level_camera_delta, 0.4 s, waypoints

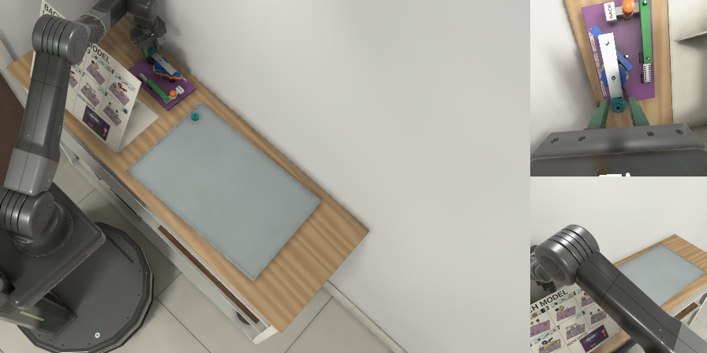R -228 1439 1033, 0 100 -1, -75 0 -66, 36. Base. Camera 2376, 10 92 37, 99 -11 0

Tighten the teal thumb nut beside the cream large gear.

R500499500501409500500 B500500500
